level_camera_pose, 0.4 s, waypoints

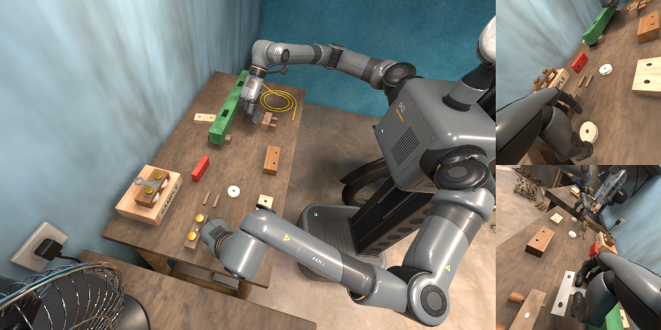R 51 583 729, 1 100 0, -47 1 -88, 2, tips 17 32 108, 25 56 109, 6 44 66, -13 42 58. L -33 631 227, 0 100 0, 62 0 -78, 35, tips 17 -11 123, 27 -82 125, 6 -44 75, -13 -40 67. Base. Camera 674, 5 78 62, 100 -6 0
R513646432501600500453501412002t500500500i500500500m500500500r500500500 L492658307500600500562500422035t500500500i500500500m500500500r500500500 B500500500

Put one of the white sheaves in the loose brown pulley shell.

R513646432501600500453501412000t501505497i500495497m500500501 L492661307500600500562500422035t500498500i500501500m500500499r500500499
